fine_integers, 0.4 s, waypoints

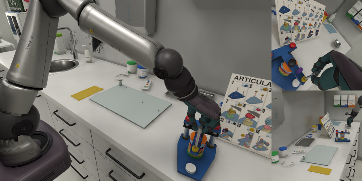R 416 -391 212, 3 0 -100, 52 -85 2, 8, tips 15 35 124, 23 56 125, 7 59 125, -10 43 56, -22 42 51. Base. Camera -4 -484 549, 68 56 -48, 63 -77 -1
41645,-39088,21158,30137,8546,525,757,1545,3509,12412,2342,5604,12489,678,5927,12498,-1014,4337,5586,-2194,4186,5097,0,0,0

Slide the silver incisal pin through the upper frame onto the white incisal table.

41616,-39104,20586,30131,8542,518,0,1583,4335,12159,2285,5238,12417,606,5357,12248,-1026,4365,5564,-2149,4163,5148,0,5,3
